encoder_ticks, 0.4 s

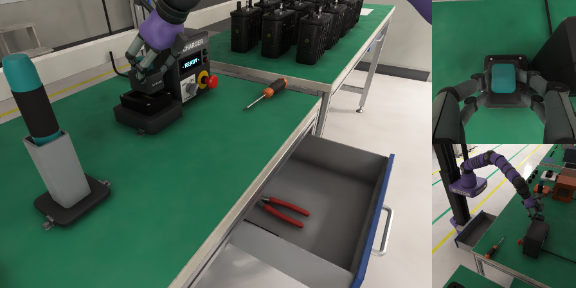R joints 12 58 -25 51 47 47 45, 811 -248 941, 58 0 -81, 0 -100 0, 24, tips 18 -20 146, 18 20 146, -18 29 146, -18 -31 146. Torso joints 477. Camera 337 175 1166, 47 -67 -58, -83 -55 -3
2187,2704,1761,2627,2586,2582,2561,24,18,-20,146,18,20,146,-18,29,146,-18,-31,146,477

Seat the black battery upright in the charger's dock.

2191,2707,1762,2620,2587,2581,2560,9,18,2,136,18,-11,132,-18,-2,135,-18,2,135,477
